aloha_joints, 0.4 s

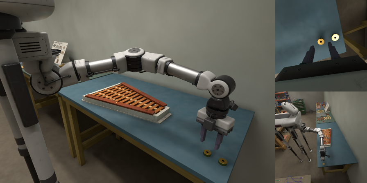R joints 25 99 102 69 77 82 -83, 566 -542 61, 0 0 -100, -17 -98 0, 45. Torso joints 596. Base. Camera 37 -654 468, 69 61 -39, 67 -75 -1
[0.441, 1.736, 1.788, 1.210, 1.337, 1.429, -1.441, 0.41, 0.596, 0.000, 0.000, 0.000]

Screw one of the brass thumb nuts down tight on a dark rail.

[0.436, 1.730, 1.792, 1.217, 1.343, 1.418, -1.441, 0.41, 0.596, 0.000, 0.000, 0.000]
